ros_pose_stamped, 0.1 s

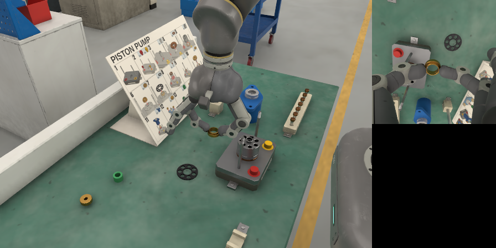R 418 -110 167, 1 0 -100, 100 -1 1, 21, tips 0 -25 158, 30 99 174, 0 19 160, -30 104 173. Base. Camera 270 418 609, 30 -73 -61, -93 -37 -1
pose: {position: {x: 0.4184, y: -0.1100, z: 0.1669}, orientation: {x: 0.711, y: 0.704, z: 0.003, w: 0.003}}
gripper: {position: 0.0209}
thumb: {thumb_x: 0.0000, thumb_y: -0.0253, thumb_z: 0.1584}
index: {index_x: 0.0303, index_y: 0.0987, index_z: 0.1743}
middle: {middle_x: 0.0000, middle_y: 0.0189, middle_z: 0.1604}
ring: {ring_x: -0.0303, ring_y: 0.1037, ring_z: 0.1726}
base: {forward: 0.0000, left: 0.0000, turn_left: 0.000}

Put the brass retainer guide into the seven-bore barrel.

pose: {position: {x: 0.3862, y: -0.1496, z: 0.1734}, orientation: {x: 0.736, y: 0.676, z: 0.000, w: 0.000}}
gripper: {position: 0.0059}
thumb: {thumb_x: 0.0000, thumb_y: -0.0190, thumb_z: 0.1552}
index: {index_x: 0.0303, index_y: 0.0943, index_z: 0.1767}
middle: {middle_x: 0.0000, middle_y: 0.0084, middle_z: 0.1553}
ring: {ring_x: -0.0303, ring_y: 0.1007, ring_z: 0.1737}
